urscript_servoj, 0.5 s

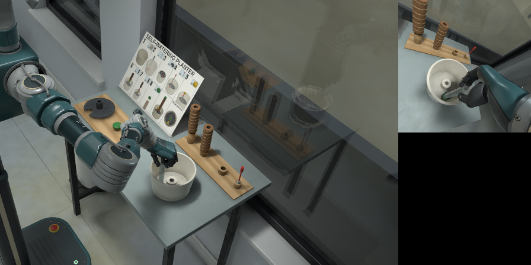R joints 95 86 -126 132 28 -64 95, 404 -329 168, 0 1 -100, 88 -47 -1, 14, tips 15 32 124, 24 61 125, 6 62 125, -10 41 62, -21 40 57. Torso joints 784. Base. Camera -267 -1147 1313, 52 52 -68, 77 -62 12
servoj([1.6519, 1.5017, -2.1952, 2.2964, 0.4865, -1.1200, 1.6624])
rq_move(218)
set_thumb([0.015, 0.032, 0.124])
set_index([0.024, 0.061, 0.125])
set_middle([0.006, 0.062, 0.125])
set_ring([-0.010, 0.041, 0.062])
set_little([-0.021, 0.040, 0.057])
set_torso([0.784])
set_base([0.000, 0.000, 0.0000])

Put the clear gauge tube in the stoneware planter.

servoj([1.5371, 1.4632, -2.1490, 2.2655, 0.4223, -1.0991, 1.7273])
rq_move(255)
set_thumb([0.016, 0.036, 0.124])
set_index([0.024, 0.060, 0.125])
set_middle([0.006, 0.060, 0.124])
set_little([-0.021, 0.040, 0.056])
set_base([0.000, 0.000, 0.0001])
